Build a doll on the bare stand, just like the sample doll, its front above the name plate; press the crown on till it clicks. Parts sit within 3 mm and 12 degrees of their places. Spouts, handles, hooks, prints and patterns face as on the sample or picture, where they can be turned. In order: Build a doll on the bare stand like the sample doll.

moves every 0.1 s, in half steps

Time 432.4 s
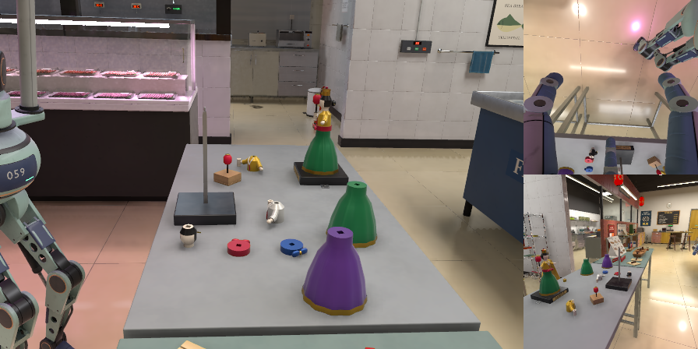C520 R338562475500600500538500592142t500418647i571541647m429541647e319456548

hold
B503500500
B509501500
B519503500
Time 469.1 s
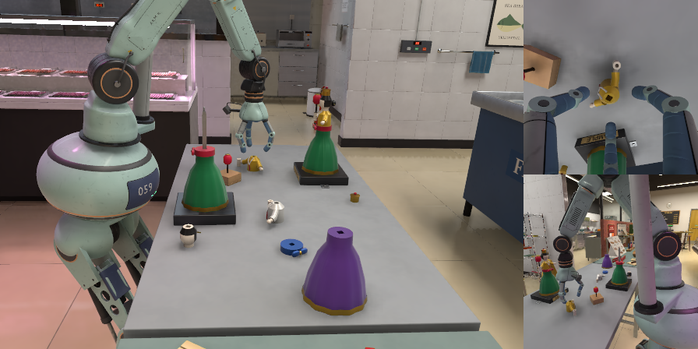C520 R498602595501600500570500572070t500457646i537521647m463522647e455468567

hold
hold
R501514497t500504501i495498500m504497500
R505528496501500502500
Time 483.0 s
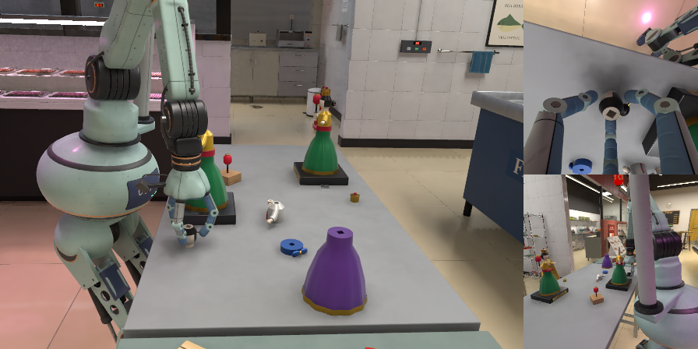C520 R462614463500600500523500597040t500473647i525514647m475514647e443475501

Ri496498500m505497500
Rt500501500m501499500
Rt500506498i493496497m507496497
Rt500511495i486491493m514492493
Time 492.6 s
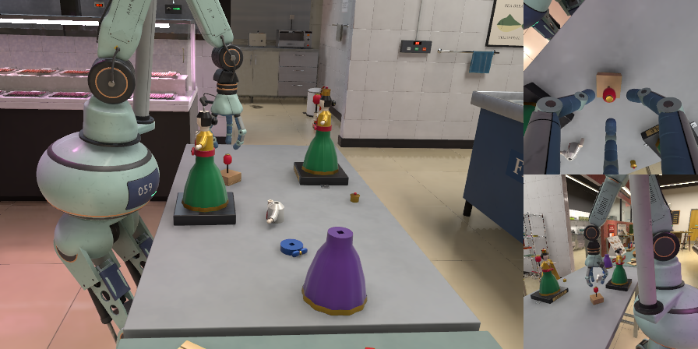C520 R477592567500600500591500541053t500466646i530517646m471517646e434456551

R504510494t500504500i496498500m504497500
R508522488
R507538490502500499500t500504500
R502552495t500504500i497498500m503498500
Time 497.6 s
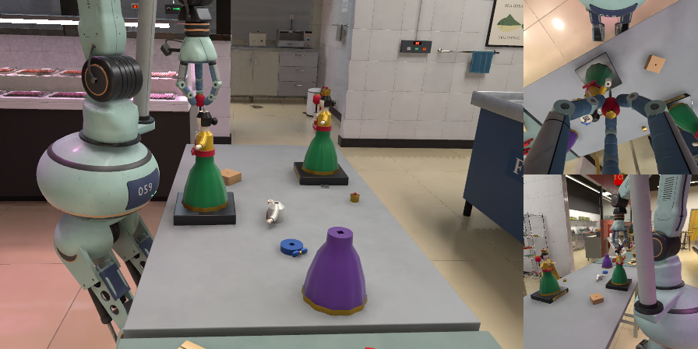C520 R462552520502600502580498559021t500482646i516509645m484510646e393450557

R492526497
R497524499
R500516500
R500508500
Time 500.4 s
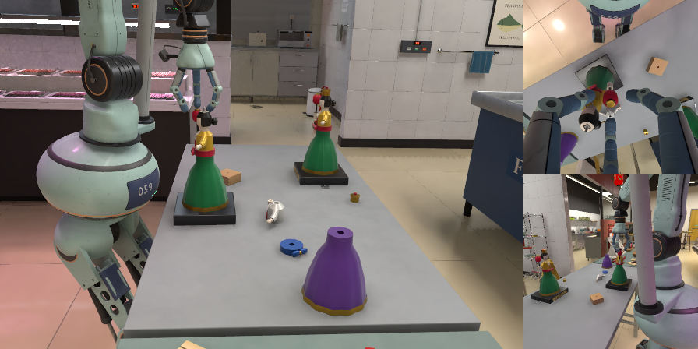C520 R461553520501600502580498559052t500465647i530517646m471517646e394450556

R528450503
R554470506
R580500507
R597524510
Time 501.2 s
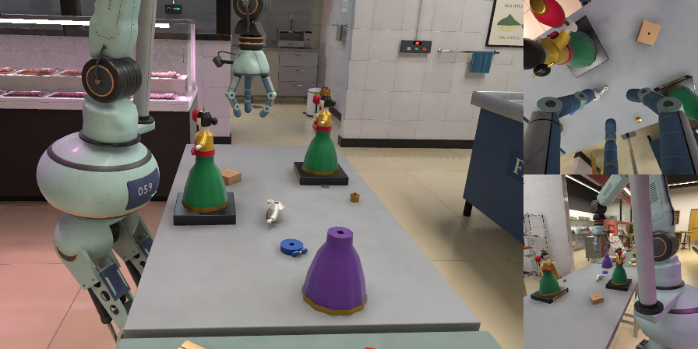C520 R494558523500600501580499559054t500465646i530517646m470518647e421452543

R595556511
R595554509
R595554509499500498500
R595556511
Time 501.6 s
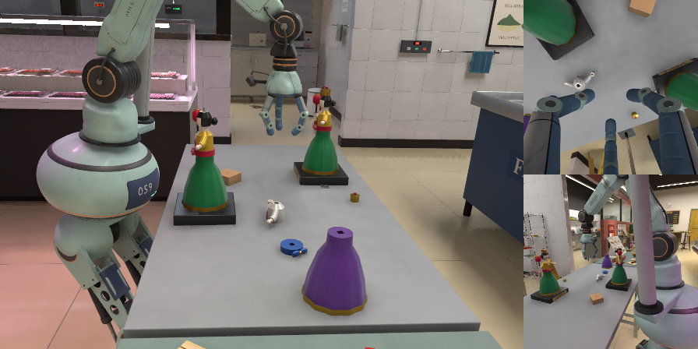C520 R515570525500600501580500559054t500465646i530517646m469518647e443460540

R597556510
R596556508
R596556508499500498500
R595556509
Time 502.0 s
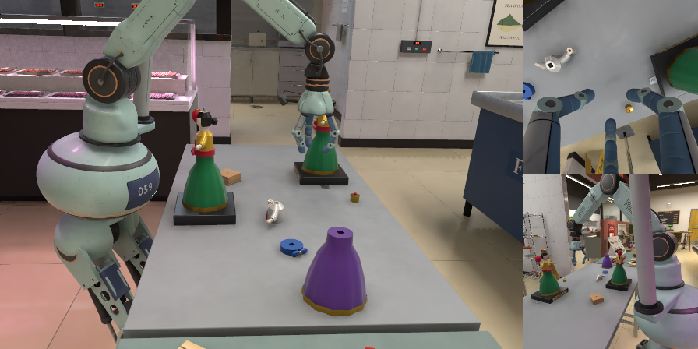C520 R539583528499600500580500559054t500465646i530517646m469518647e463474538

R595556511
R595556509
R592558508
R587562508
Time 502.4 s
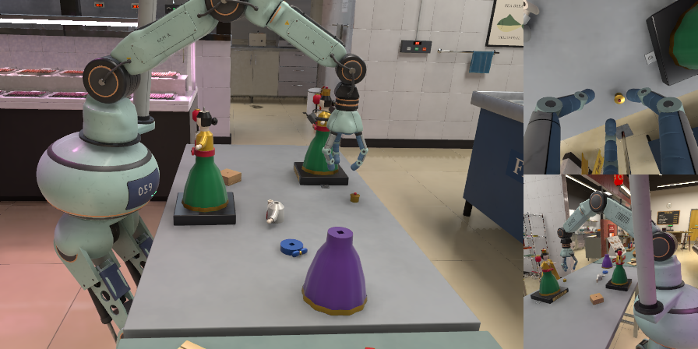C520 R559596530499600500580500559054t500465646i530517646m469518647e480493539

R571564506499500498500
R553560504
R529540502
R509520500
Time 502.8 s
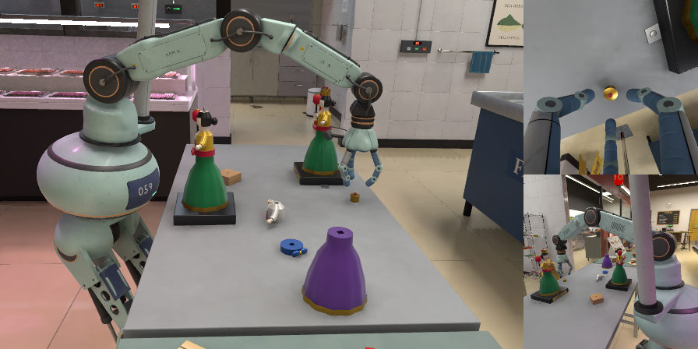C520 R568606531499600500580500559054t500465646i530517646m469518647e489510540

R502508499
hold
hold
hold
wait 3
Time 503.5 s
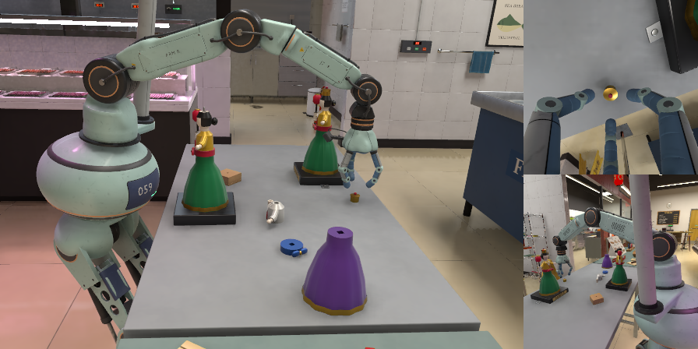C520 R569607531500600500580500559054t500465646i530517646m469518647e489511539

R500512500t500505500i496498500m504498500
R501524497
R501540497t500505500m504498500
R502548499t500501500i499500500m501499500
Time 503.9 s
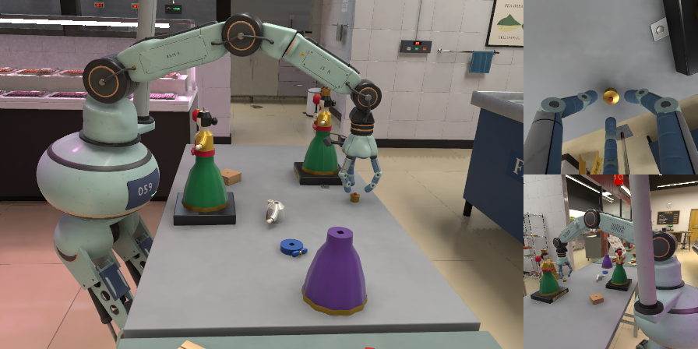C520 R569610531500600500580500559047t500469646i527516646m472516646e490514539

R502542499t500503499i496498499m504497499
R502524499t500501500i498499500m502499500
R500510500t500503499i497498499m504498499
Rt500499501i501501501m499500501
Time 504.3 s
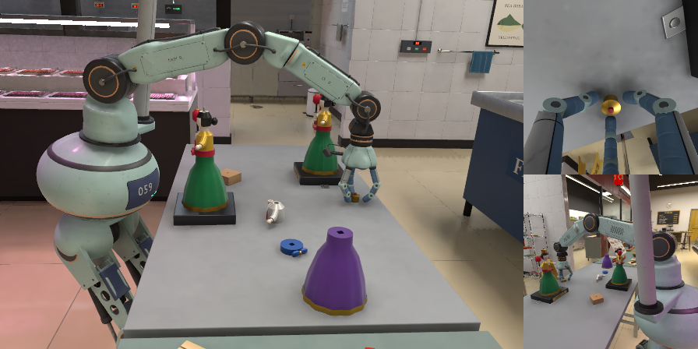C520 R569618530500600500580500559040t500472646i524514646m476514646e491518539

Rt500502499i497498499m503498499
Rt500499501i501501501m499500501
Rt500505500i496498500m505498500
Rt500510501i491495501m509495501
Rt500512500m510494500
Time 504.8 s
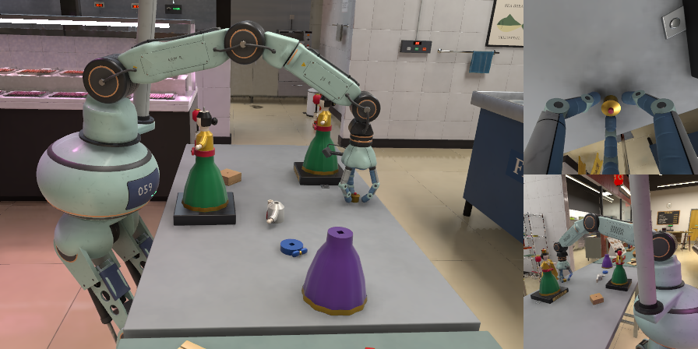C520 R569618531500600500580500559036t500474646i523513646m478513647e491517539

Rt500501499i499499499m502499499
Rt500506497i493496496m508495496
Rt500510495i487492493m513492493
Rt500514495i483490492m517490492
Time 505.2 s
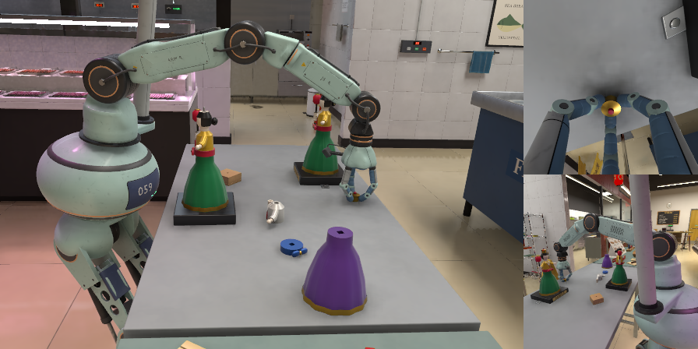C520 R569618531500600500580500559019t500483645i516509645m485508645e491517539

Ri485491493
Rm515492492
hold
hold
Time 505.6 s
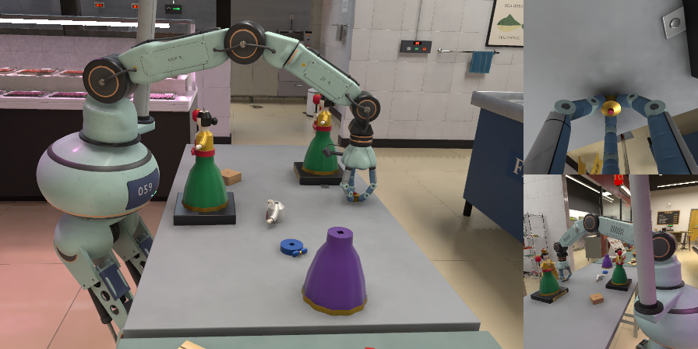C520 R569618531500600500580500559018t500483646i515509646m486508646e491517539

R500490500
R500476500
R500454500
R500432500
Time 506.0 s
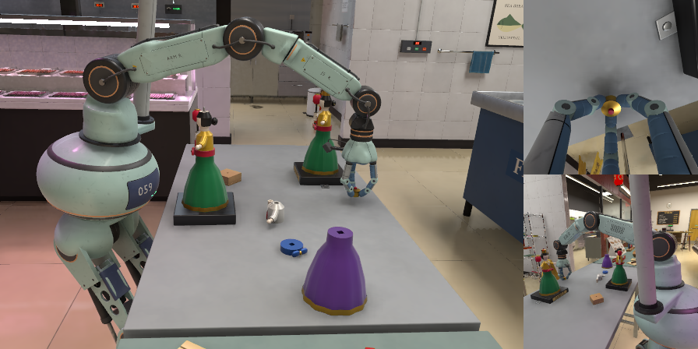C520 R569612530500600500580500559018t500483646i515509646m486508646e490514539

R500414500
R496404500
R476404496
R455414488
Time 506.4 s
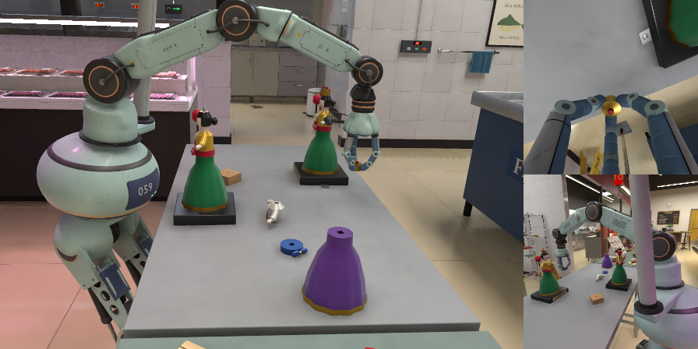C520 R568595530501600500580500559018t500483646i515509646m486508646e485502539

R435424484
R421438482
R413446479
R408448479
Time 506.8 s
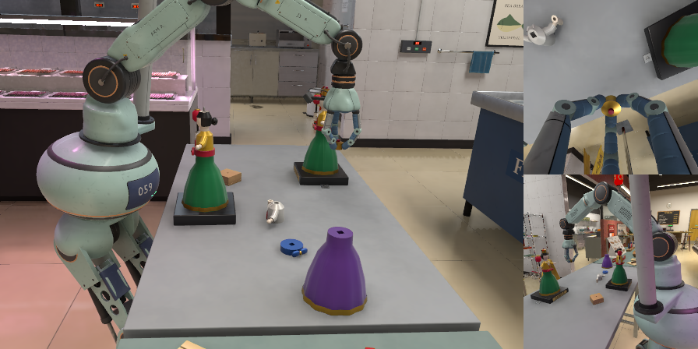C520 R551578526501600500580499559018t500483646i515509646m486508646e471481538

R408454479
R406458478
R406460478
R405460476
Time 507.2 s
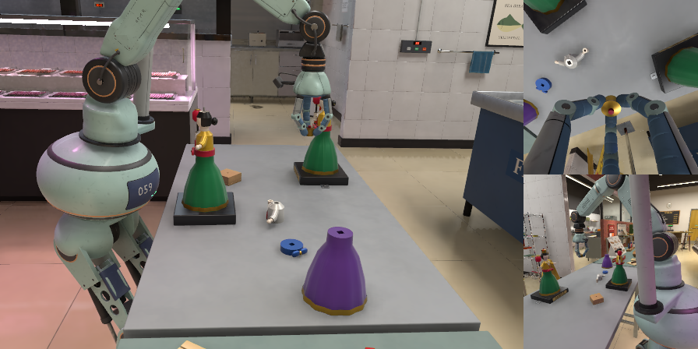C520 R533569522501600500580499559018t500483646i515509646m486508646e453467537

R403460477500500500500
R403460477
R403458477
R406460478
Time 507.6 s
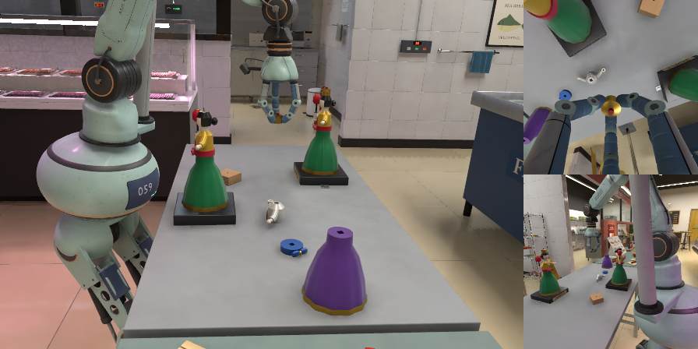C520 R509559517502600500580498559018t500483646i515509646m486508646e434456539

R406460478
R405460476
R405460476
R408460477
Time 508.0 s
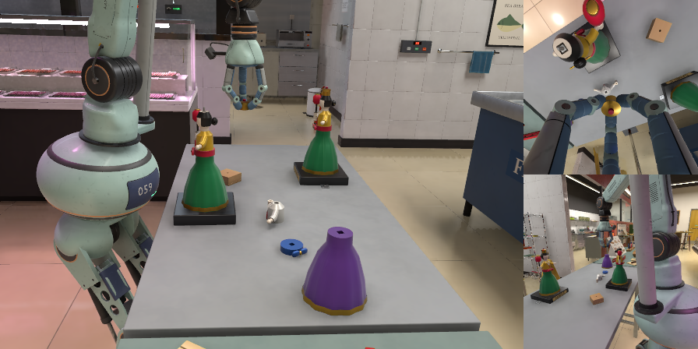C520 R488551512502600500580498559018t500483646i515509646m486508646e415451545

R410462478
R418466481
R438474485
R462482489i485492492m514491492
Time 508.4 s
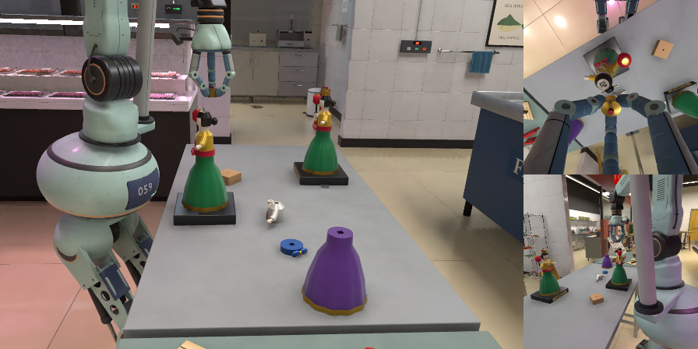C520 R471543508502600500580498559018t500483646i515509646m486508646e402450553

R484492494
R496498497
hold
hold
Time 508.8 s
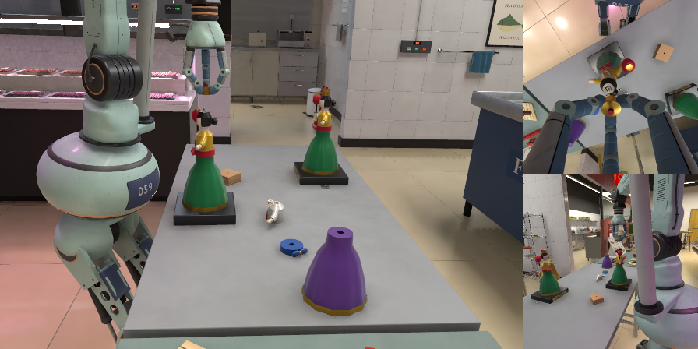C520 R468542507501600500580499560018t500483646i515509646m486508646e401450554

hold
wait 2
R495512498
R492524497497500499500
R492532497
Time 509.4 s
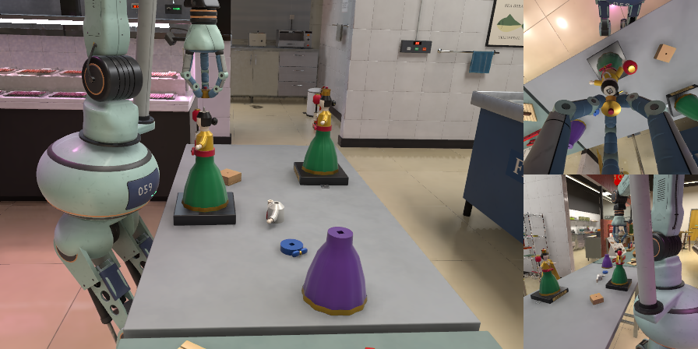C520 R468545506501600499580499559018t500483646i515509646m486508646e401450554

R496532500
R497528499
R500518500
R500510500
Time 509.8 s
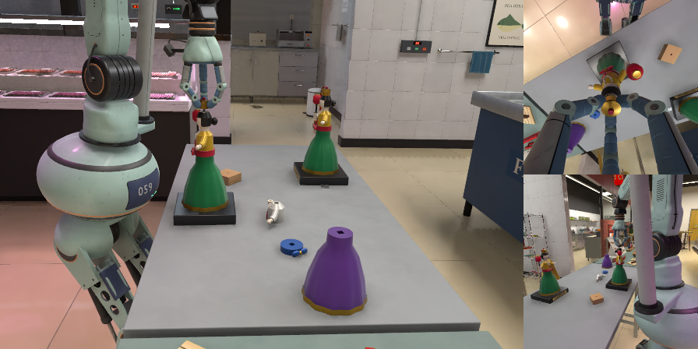C520 R467551506502600499580499559018t500483646i515509646m486508646e403450553

hold
hold
hold
R500504500t500519489i477486484m524486483
R500510500t500529481i466480472m534480471
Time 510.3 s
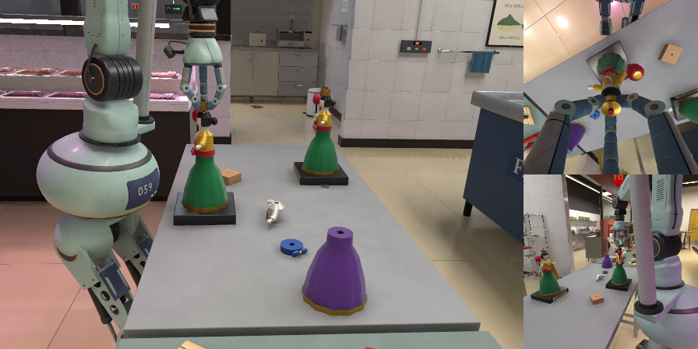C520 R467551506502600499580499559017t500484646i515509645m486508646e403450553

R500512500i466479471m534480470
R500512500
R500516500
R500520500
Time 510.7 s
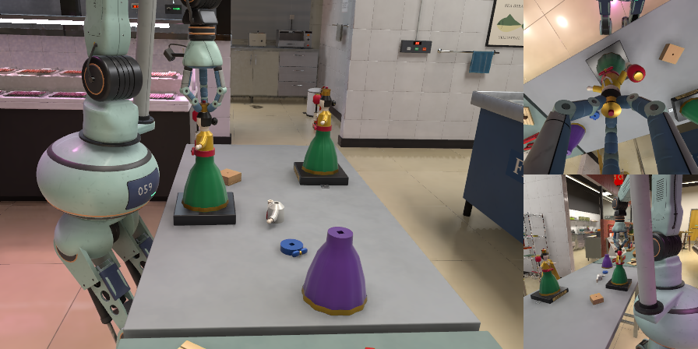C520 R467553506502600499580499559015t500485645i514509644m487508645e404450553

R500524500
R500528500
hold
hold
R500524500
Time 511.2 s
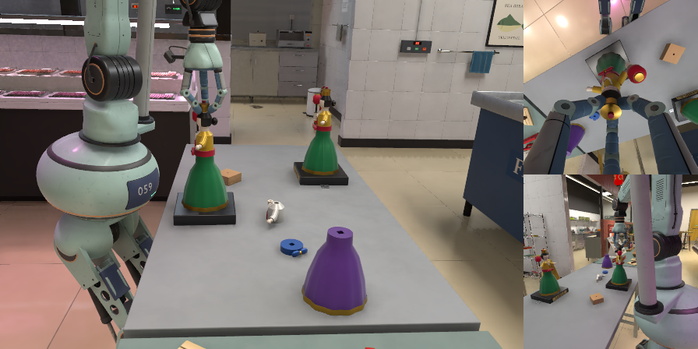C520 R467554506502600499580499559015t500484645i512510644m489509644e404450552

hold
R499526498
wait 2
R499518498
R499510498
R499502498
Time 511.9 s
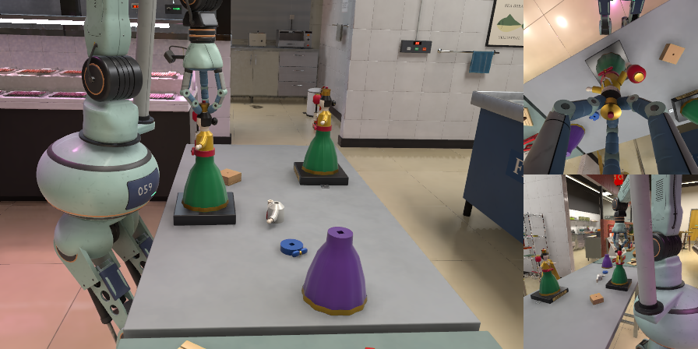C520 R467554506502600499580499559015t500484645i512510644m489509644e404450552

R499498498
R497496499
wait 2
Rt500515492i482488488m518488488
Rt500499500i499500500m501500500
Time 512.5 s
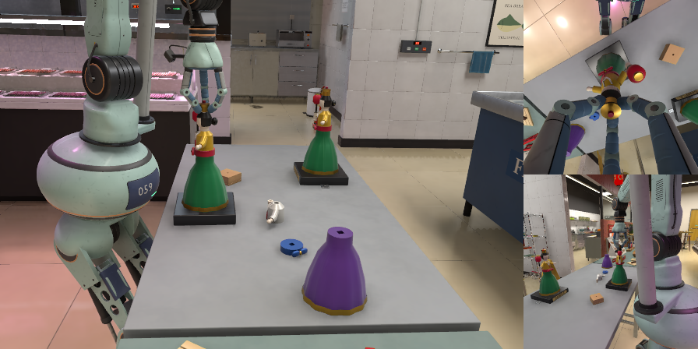C520 R467553506502600499580499559015t500484645i512511644m489510644e404450552

Rt500498500i502501500m498501500
Rt500496500i503502500m497502500
R500500500t500491500i508503500m491504500
Rt500490501i511503501m489504501
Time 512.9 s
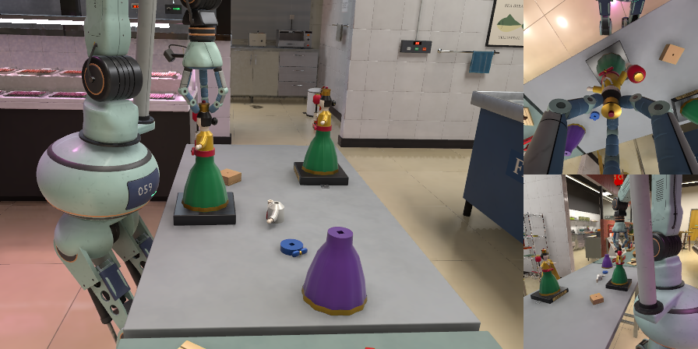C520 R467553506502600499580499559029t500477645i518514645m483513645e404450553

Ri509502501m490503501
Ri505500501m495501501
Ri502500501m498500501
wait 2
R500490500t500487500i511506500m489506500
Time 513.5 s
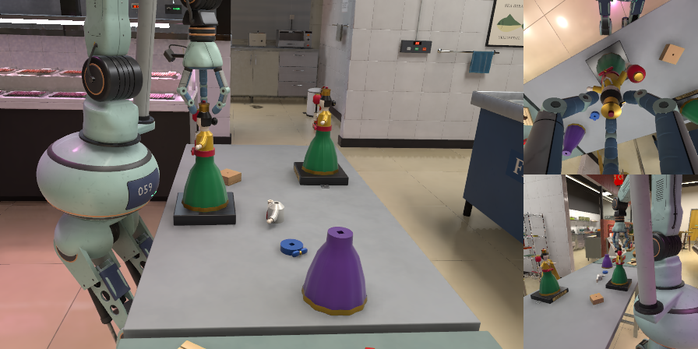C520 R467553506502600499580499560042t500472646i525515646m475515647e404450553

R500476500t500475500i521512500m478512500
R495456503t500465500i530517500m470517500
R485440507t500463500i534519500m466519500
R463432515t500470500i528516499m473516499
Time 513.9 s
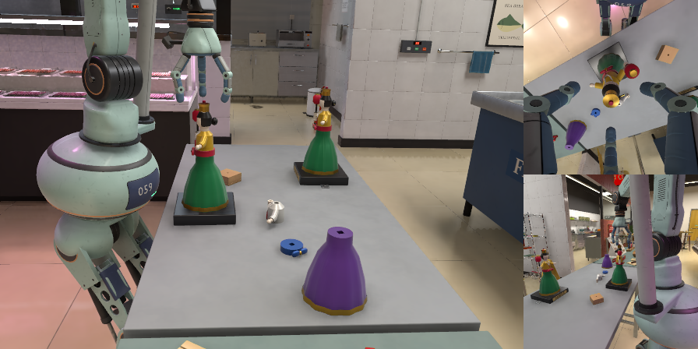C520 R466544507502600499580499560109t500436647i554531648m447531648e399450556

R443434524m482510499
R437448527
R445470523t500497500
R465486514t500499500
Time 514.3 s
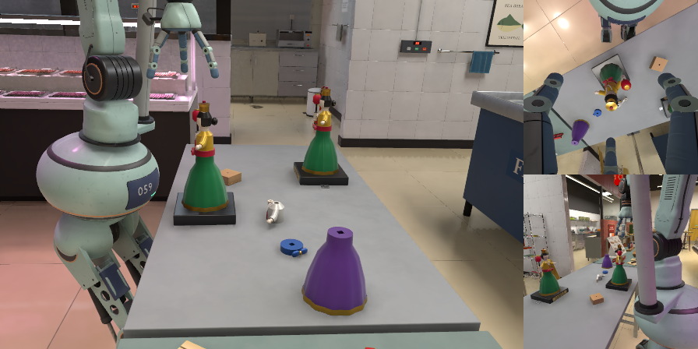C520 R453533512502600499580499560142t500418647i570541646m429541647e387453568

R484494508
hold
R498500501
hold
